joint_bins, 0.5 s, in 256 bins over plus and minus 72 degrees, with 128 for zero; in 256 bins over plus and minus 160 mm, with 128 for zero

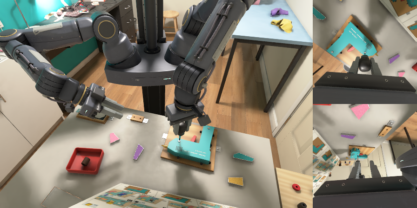R joints 68 72 79 112 -48 56 -63, 412 -133 163, 0 78 -62, -100 0 0, 30. L joints -5 49 14 97 -38 49 -117, 472 79 117, -3 -2 -100, 32 -95 1, 31. Torso joints 557. Base. Camera 850 -16 616, -72 2 -70, 6 100 -2

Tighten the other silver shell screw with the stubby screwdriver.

128 128 128 128 128 128 128 69 109 124 101 132 151 115 225 0 128 128 128 128
